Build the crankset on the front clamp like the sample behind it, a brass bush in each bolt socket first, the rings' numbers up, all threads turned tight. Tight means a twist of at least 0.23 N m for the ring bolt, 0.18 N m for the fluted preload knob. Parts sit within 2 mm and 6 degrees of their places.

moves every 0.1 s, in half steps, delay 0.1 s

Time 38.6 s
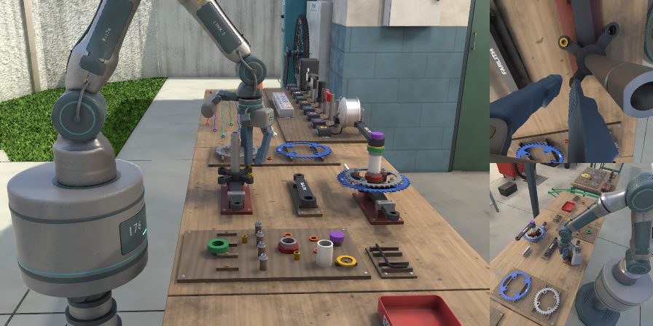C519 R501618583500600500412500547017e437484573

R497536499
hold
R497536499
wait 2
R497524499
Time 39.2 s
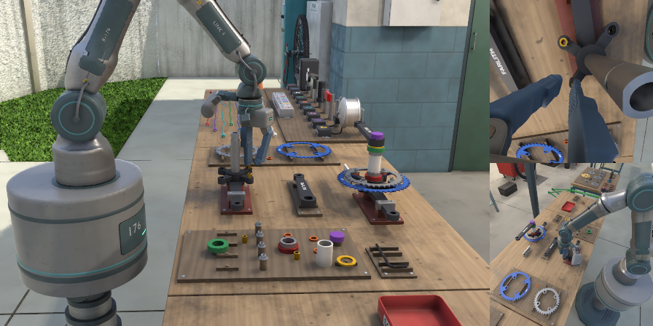C519 R501618583500600500412500547017e437485573

R497514499
R497502499
R497492499
R497480499
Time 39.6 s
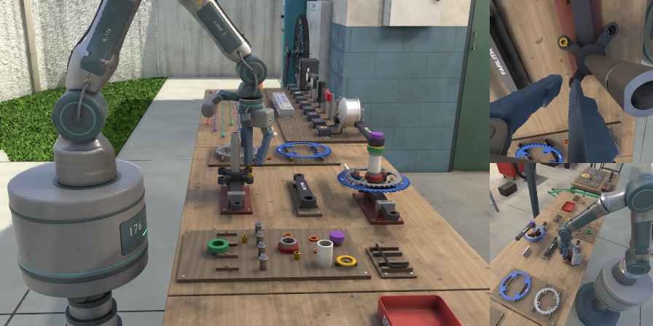C519 R501618583499600500412499547017e436484573

R496470495
R500480474500494500500
R508496447502486504507
R519508410503478507500
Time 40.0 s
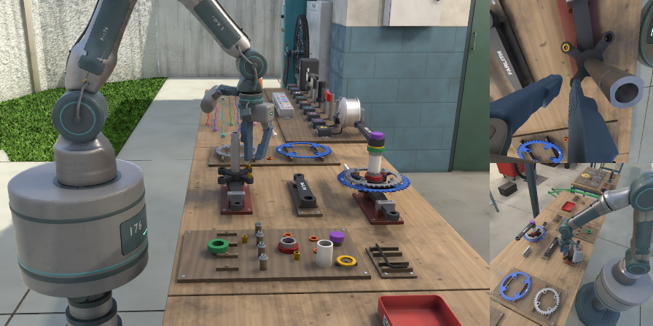C519 R501614580499600500410499545017e434483572

R524512382504472509500
R524516366505470511500
R524516364503468512500
R524514364500468511500
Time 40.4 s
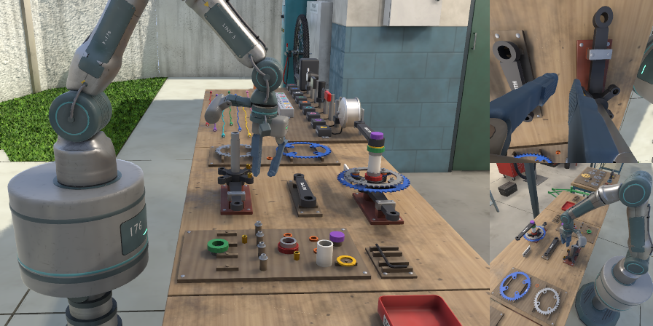C519 R506618556491600503404490525024e442487562

R524514366498468512500
R526514364498468512500
R526516364496468512500
R526516364496466512500
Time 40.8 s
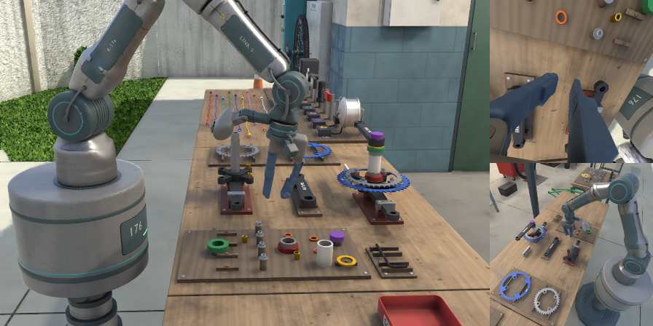C519 R512621527482598502402482502024e452495549

R526514366496466510500
R526514366494468511500
R524514371494470511500
R522512387495472509500
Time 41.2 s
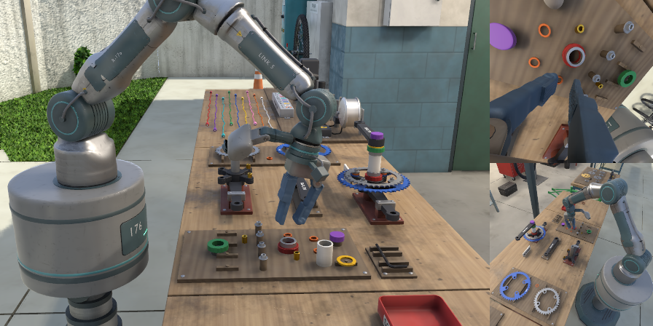C519 R517625499473596496406473479024e461506536

R519508405494476507500
R514504434493484505500
R509504459494490502500
R504500483
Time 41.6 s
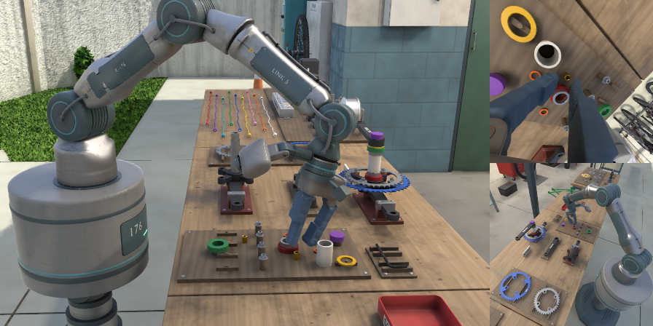C519 R520627481469595490412468466024e467517527

hold
hold
R499498503
hold
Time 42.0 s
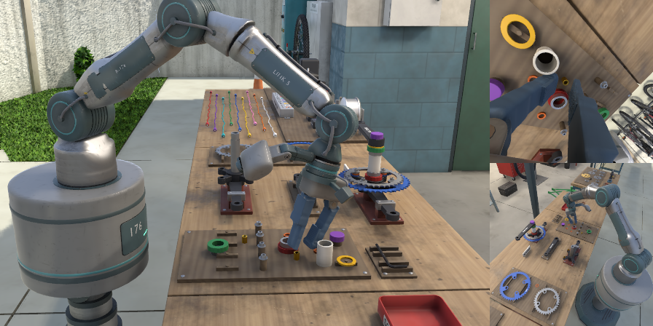C519 R521627479470595489412468465024e467518526

hold
R500498504
hold
R500498504
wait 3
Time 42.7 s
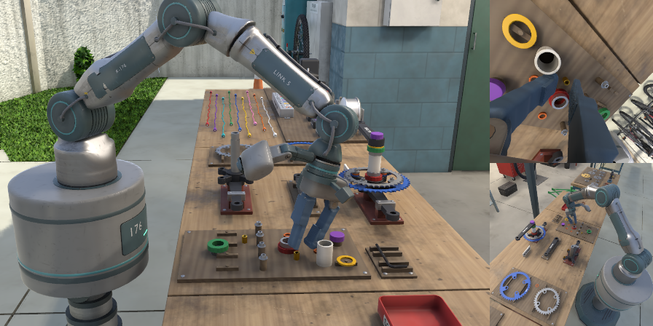C519 R521627480470595488412468465024e467518527

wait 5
R496504502500500500494
R494512500
R492522501
R492524501
R494518500
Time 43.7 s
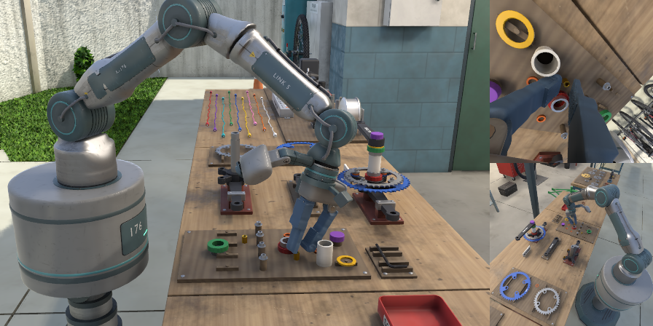C519 R520629479470595488412468465018e468519526

R498510501500498500500
hold
hold
hold
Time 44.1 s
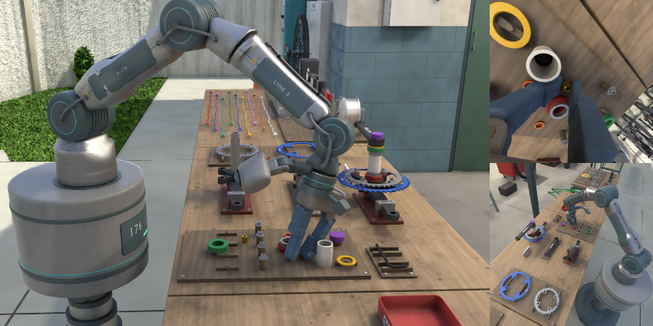C519 R520633479470595488412467464018e468520526

R498498501500500500489
hold
hold
hold
R497496503
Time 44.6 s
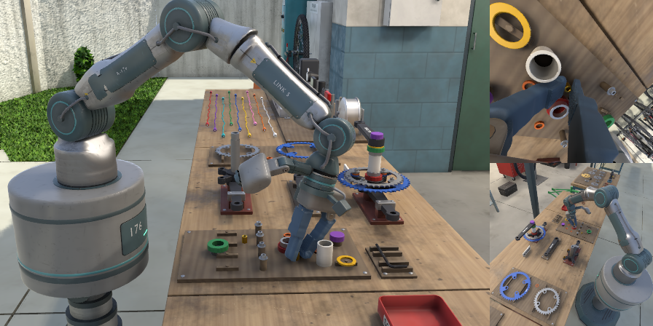C519 R520633479470595488413467464011e468520526

hold
hold
hold
R501480502
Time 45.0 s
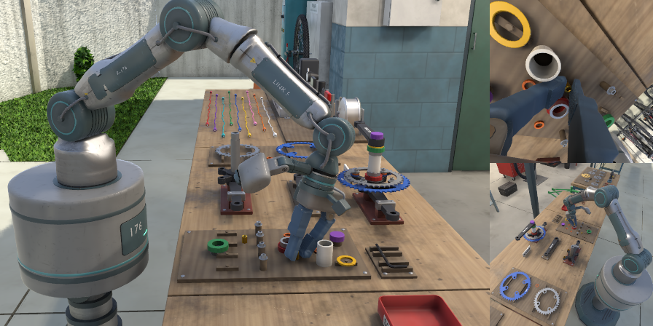C519 R519633479470595488413467464010e468520526

R500462506
R492456523500498500500
R478460546500494500500
R466452575498490501500
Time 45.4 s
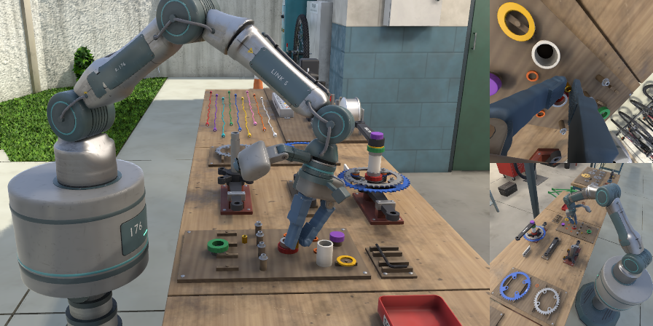C519 R519627482470595488413468463010e466516527

R456438598500486500500
R453430611501486502500
R451428611501486502500
R450430610501486502500
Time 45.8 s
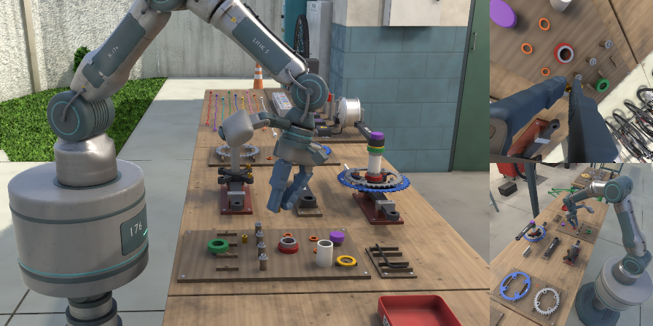C519 R511616499471595484416467456010e457501540

R448432610503484501500
R449436612503484501500
R450440614503484501500
R449446617503484503500
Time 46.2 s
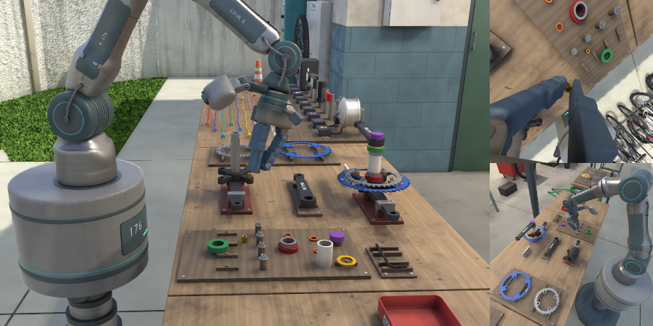C519 R500601526474595481423467446010e442487554

R446450620503484503500
R446458620501484502500
R445464623501484502500
R445468623503484501500
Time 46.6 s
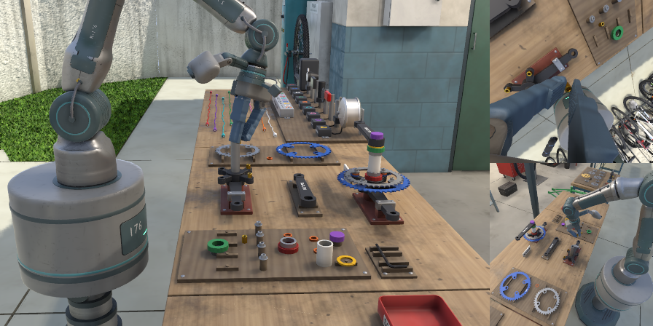C519 R491592547476594478429467438010e426480565

R445474623503484501500
R446500620503484503500
R451534611503484503500
R467576581503490501500
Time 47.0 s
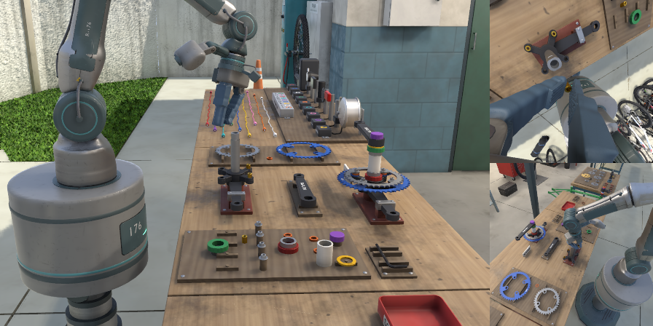C519 R480588573478594474438466430010e415477571

R479606548503494501500
R491608519
R496592506
R497564499
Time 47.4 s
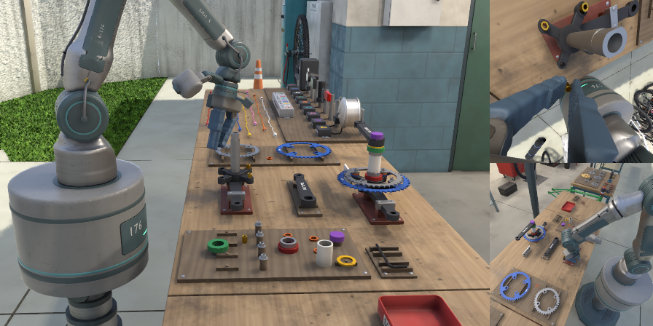C519 R475607585478594474442466426010e425480578

R497540499
R497518499
hold
hold
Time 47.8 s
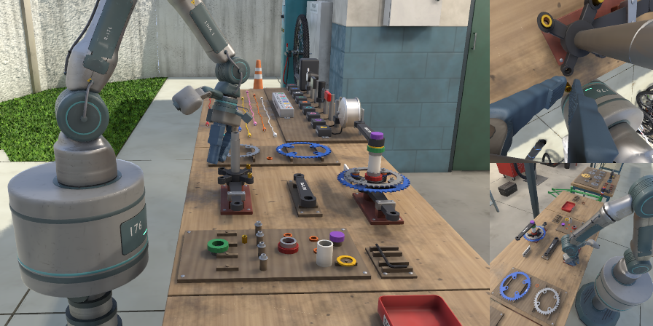C519 R475618585479594474442467426010e432483580

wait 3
R497498497
hold
R498496496
hold
hold
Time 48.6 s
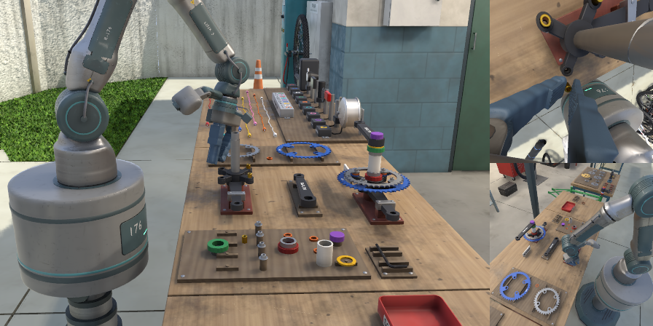C519 R475618585479594474442467426010e432483580

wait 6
R500500496
R502500495
R506500493
R508500492
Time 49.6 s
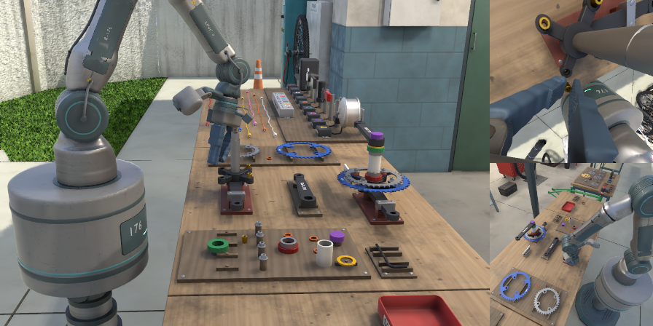C519 R476618584479594474442467426010e432483580

R508500492498500501500
R508500492
R508500492497500499500
R507502491
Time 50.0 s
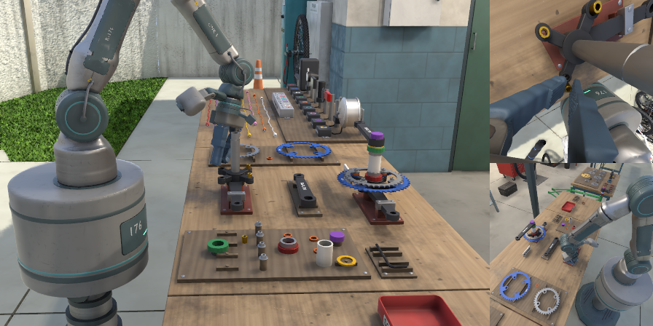C519 R478618583478594474442466426010e434484580

R505502491
R504504494
R500502496500496500500
R497502497500490500500
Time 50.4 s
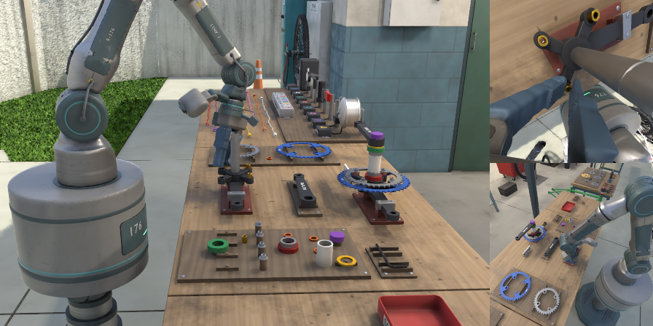C519 R479619581479594473442466426010e436485580

R497500497500488500500
hold
R499500498
R499500498500504500500
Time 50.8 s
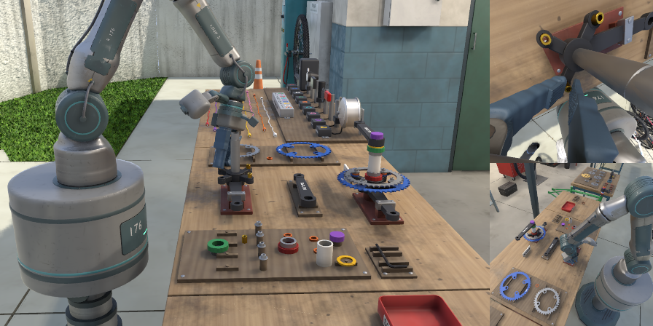C519 R479620581480594472447465423010e436485580

R499500498500510500500
R500500500499516498500
R498500501499516498500
R498500501500512500500
